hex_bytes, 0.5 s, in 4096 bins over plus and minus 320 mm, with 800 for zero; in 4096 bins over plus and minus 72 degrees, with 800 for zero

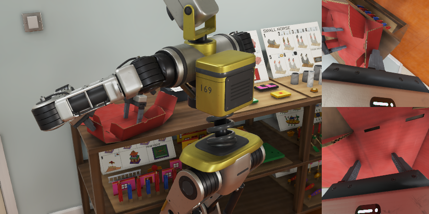R -160 701 1554, -20 97 -17, 65 0 -76, 90. L -305 647 1360, 30 86 41, -71 49 -51, 0. Base. Camera 718, -2 38 92, 100 4 0

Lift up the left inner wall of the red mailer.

8008008008008008002F97E46338227BB8087F7FF2800800800
